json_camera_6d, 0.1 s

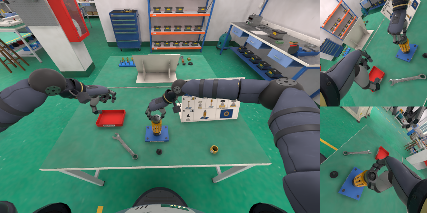R -21 61 618, 0 67 74, -100 -1 0, 39, tips 15 19 124, 23 74 126, 6 73 125, -10 42 56, -22 41 52. L -238 2 506, 0 67 75, -49 65 -58, 38, tips 15 -10 114, 15 -83 115, 7 -44 74, -10 -40 66, -21 -39 60. Base. Head 0 48. Camera 685, 0 -67 -74
{"right": {"position": [-0.021, 0.061, 0.618], "rotation": [-0.005, 0.742, -0.671, -1.000, -0.005, 0.002], "gripper": 0.039, "thumb": [0.015, 0.019, 0.124], "index": [0.023, 0.074, 0.126], "middle": [0.006, 0.073, 0.125], "ring": [-0.010, 0.042, 0.056], "little": [-0.022, 0.041, 0.052]}, "left": {"position": [-0.238, 0.002, 0.506], "rotation": [0.870, 0.369, -0.328, -0.493, 0.648, -0.580], "gripper": 0.038, "thumb": [0.015, -0.010, 0.114], "index": [0.015, -0.083, 0.115], "middle": [0.007, -0.044, 0.074], "ring": [-0.010, -0.040, 0.066], "little": [-0.021, -0.039, 0.060]}, "base": [0.000, 0.000, 0.000], "head": [0.001, 0.837]}

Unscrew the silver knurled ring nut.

{"right": {"position": [-0.020, 0.061, 0.618], "rotation": [0.371, 0.689, -0.623, -0.929, 0.275, -0.249], "gripper": 0.024, "thumb": [0.017, 0.050, 0.115], "index": [0.022, 0.058, 0.122], "middle": [0.006, 0.058, 0.121], "ring": [-0.010, 0.042, 0.056], "little": [-0.021, 0.041, 0.052]}, "left": {"position": [-0.239, 0.002, 0.506], "rotation": [0.870, 0.368, -0.328, -0.493, 0.648, -0.580], "gripper": 0.038, "thumb": [0.015, -0.010, 0.114], "index": [0.015, -0.083, 0.115], "middle": [0.007, -0.044, 0.074], "ring": [-0.010, -0.040, 0.065], "little": [-0.021, -0.039, 0.060]}, "base": [0.000, 0.000, 0.000], "head": [0.001, 0.837]}
